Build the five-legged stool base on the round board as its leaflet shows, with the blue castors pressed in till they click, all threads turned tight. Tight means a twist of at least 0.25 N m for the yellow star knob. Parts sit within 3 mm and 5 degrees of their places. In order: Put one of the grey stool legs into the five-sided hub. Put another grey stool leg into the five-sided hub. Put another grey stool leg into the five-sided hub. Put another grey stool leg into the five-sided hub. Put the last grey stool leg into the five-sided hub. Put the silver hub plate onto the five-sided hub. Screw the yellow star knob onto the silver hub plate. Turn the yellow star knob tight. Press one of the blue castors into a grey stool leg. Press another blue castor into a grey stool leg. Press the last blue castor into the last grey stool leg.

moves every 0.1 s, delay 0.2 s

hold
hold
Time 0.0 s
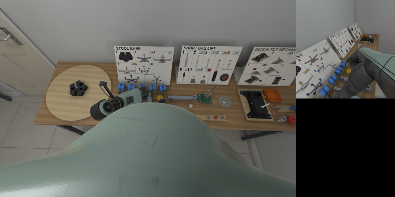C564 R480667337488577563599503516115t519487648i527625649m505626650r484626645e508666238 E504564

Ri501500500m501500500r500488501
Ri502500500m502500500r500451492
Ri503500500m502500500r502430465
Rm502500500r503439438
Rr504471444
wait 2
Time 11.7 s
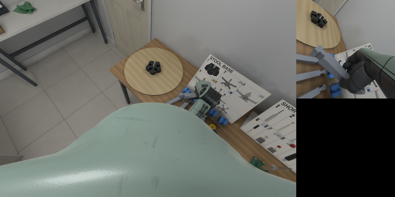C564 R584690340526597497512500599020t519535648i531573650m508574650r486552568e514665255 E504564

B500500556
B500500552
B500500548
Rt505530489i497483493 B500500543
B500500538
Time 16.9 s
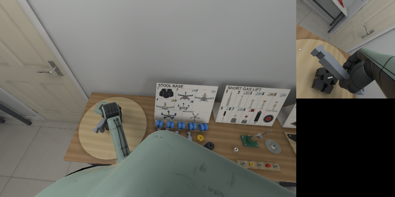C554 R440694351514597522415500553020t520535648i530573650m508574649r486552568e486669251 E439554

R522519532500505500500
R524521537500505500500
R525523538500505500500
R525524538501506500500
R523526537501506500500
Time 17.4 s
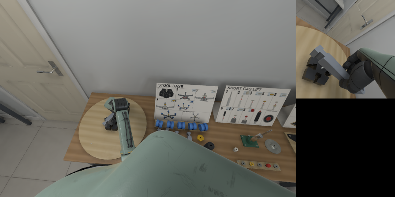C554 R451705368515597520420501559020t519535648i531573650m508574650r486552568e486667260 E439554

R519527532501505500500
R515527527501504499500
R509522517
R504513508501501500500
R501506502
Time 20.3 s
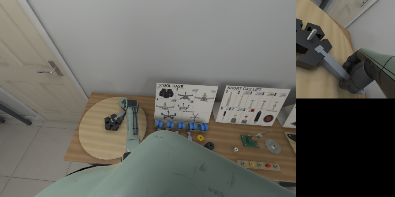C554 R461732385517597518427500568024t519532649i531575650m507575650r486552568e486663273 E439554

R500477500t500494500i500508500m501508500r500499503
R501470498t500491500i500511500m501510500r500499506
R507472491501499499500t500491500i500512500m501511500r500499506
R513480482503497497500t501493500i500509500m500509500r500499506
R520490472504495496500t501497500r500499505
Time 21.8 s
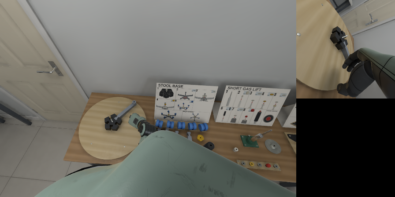C554 R491719345525586545414499551052t520521648i531591650m508592650r487549580e487669221 E439554

R527505465506495496500
R524504468505496497500
R522504470504496497500
R521504472504496497500
R518503477504497497500
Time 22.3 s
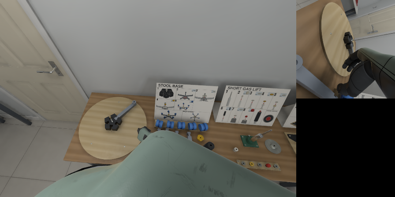C554 R505720325524578557409499541052t520521648i531591650m508592650r487549580e474666212 E439554

R514502484503498498500
R508502491
hold
hold
R500501499500500499500
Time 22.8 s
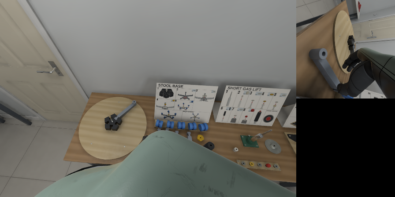C554 R513721316524574563407499537052t520521648i531591650m508592650r487549580e468665213 E439554

hold
R500500500
R500500501t500501500i500498500m500498500
R501508503t500505500i500494500m500495500
R503518505499500500500m500495500
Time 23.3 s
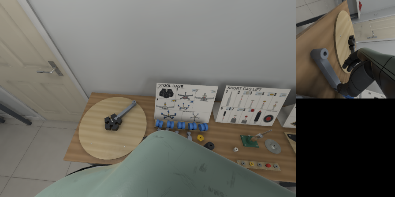C554 R513721316524574563407500537052t520521648i531591650m508592650r487549580e468665213 E439554

R503523506t500504500i500494500m500494500
R503524506t500504500i500494500m500494500
R502521506i500493500m500494500
R502517505t500504500i500493500m500494500
R501509502t499504500i499493500m500494500
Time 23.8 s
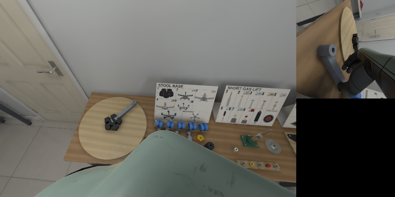C554 R514732319524575562407500537037t520526649i531582650m508583650r487549580e472666216 E439554

R500503500t499504500i499493500m500494500
Rt500504500i500499499m500494499
Rt500504500m500494500
Rt500505500m500499500
Rt501509498i500493499m500496498r500500499
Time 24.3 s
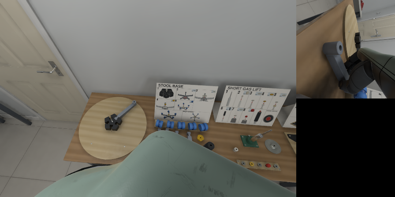C554 R514735320524574562407500537024t519531649i530575650m508575650r487549580e473667217 E439554

Rt502520494i499487497m499491495r500500496
Rt503530489i498482494m499485492
Ri498483495m499485493r500500496
Rt503530489m499484493r500500497
Ri497483495r500500497
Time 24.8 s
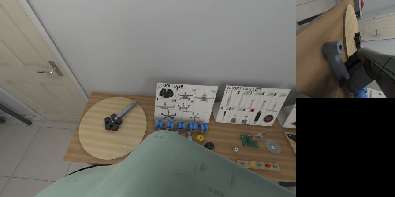C554 R514735320524574562407500537020t519534648i531573650m508574649r487549576e473667217 E439554

R500496498i497483494r500500497
R498489496r500501497
R495478495t503525492i498486495m500487494r500501497
R492468495500501500500t502521494i498488496m500489496r500501497
R485463501t502524492i498486495m499488494r500501497
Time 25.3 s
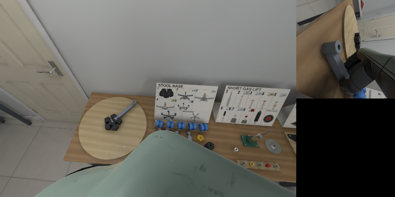C554 R513732319524575562407500537020t519534648i530573650m508573650r487549571e471666215 E439554

R479461510500502500500t503527491i498485495m499486494
R475462517500503500500t503530489i498483494m499485493r499502498
R474463520500503501500
R474465521500503501500
R474467522501504501500
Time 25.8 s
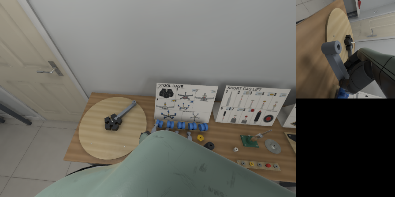C554 R503712323527575560409501540020t520534648i531573650m508573650r486551567e474664206 E439554

R474469523501505501500
R473471523500505501500
R473473522500506501500
R473478522500507501500
R472483521500508501500
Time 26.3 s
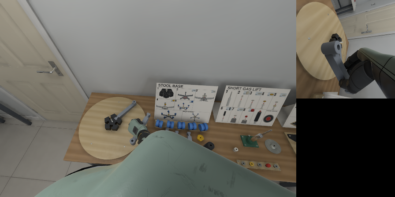C554 R489694336532576557413500549020t520534648i531573650m508573650r486552567e488667210 E439554

R471486520500509501500
R469491518500510501500
R467496516500511501500
R465499514500511501500
R462502511500511501500
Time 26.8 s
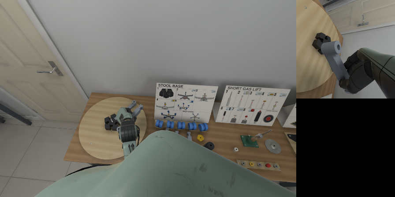C554 R474687347542576549423500564020t520534648i531573650m508573650r486552567e494669224 E439554

R459506508500511501500
R456510505500511500500
R453513502501511500500
R451516500501511500500
R450519499500512499500
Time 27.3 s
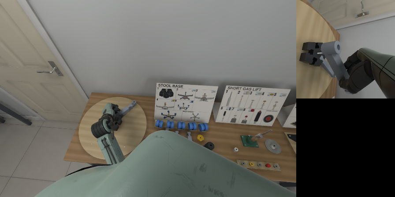C554 R452691351552576539439500579020t520534648i531573650m508573650r486552567e487670240 E439554

R452522499500512499500
R454524499500511500500
R458525499500510500500
R463524499500509501500
R467523499500509501500
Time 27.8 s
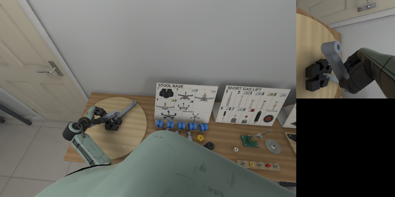C554 R426703351561574527459500591020t520534648i531573650m508573650r486552567e469666254 E439554

R471522500500508501500
R474522500500508501500
R478522500499507501500
R484518500499504501500
R491513500500502501500
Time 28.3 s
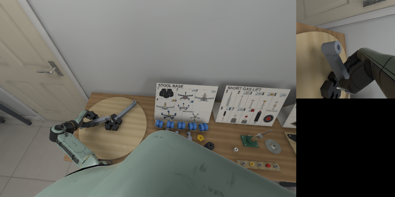C554 R410716350565574517475500597020t520534648i531573650m508573650r486552567e451658264 E439554

R497506500
hold
hold
R500499500500500502500
R500499500500500503500
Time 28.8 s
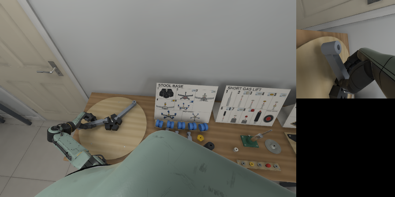C554 R406721351565574515478500598020t520534648i531573650m508573650r486552567e448656265 E439554

R501499499500499504500
R501499499500499504500
hold
R500499500
Rt504530489
